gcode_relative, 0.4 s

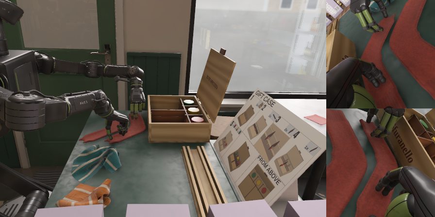R 481 -81 823, -1 0 -100, 71 70 -1, 44, tips 15 17 124, 24 77 125, 6 77 125, -10 40 66, -22 39 59. L 551 137 823, 0 0 -100, -6 100 0, 44, tips 15 -18 124, 24 -76 125, 6 -76 126, -10 -40 66, -21 -39 60. Base. Camera 591 -1037 1347, 9 92 -38, 100 -8 4

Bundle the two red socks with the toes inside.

T1 G91 G1 X0.5 Y0.4 Z-5.0 A0.0 B0.0 C0.0 S44.4
T2 G91 G1 X-0.1 Y0.0 Z-5.3 A0.0 B0.0 C0.0 S44.1
